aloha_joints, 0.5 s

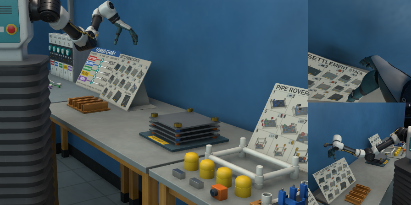R joints 51 23 68 -18 -103 56, 545 -517 353, 0 1 -100, 19 -98 -1, 96, tips 15 -11 123, 21 102 125, 4 104 126, -13 105 122, -28 102 104. Torso joints 447. Base. Camera -2172 -572 615, 97 -4 -22, -4 -100 0
[0.892, 0.406, 1.189, -0.320, -1.795, 0.975, 1.00, 0.015, -0.011, 0.123, 0.021, 0.102, 0.125, 0.004, 0.104, 0.126, -0.013, 0.105, 0.122, -0.028, 0.102, 0.104, 0.447, 0.000, 0.000, 0.000]

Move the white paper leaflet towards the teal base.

[1.014, 0.517, 0.835, -0.066, -1.504, 0.689, 0.56, 0.015, 0.013, 0.125, 0.021, 0.077, 0.126, 0.004, 0.081, 0.126, -0.012, 0.081, 0.122, -0.027, 0.077, 0.109, 0.447, 0.000, 0.000, 0.000]
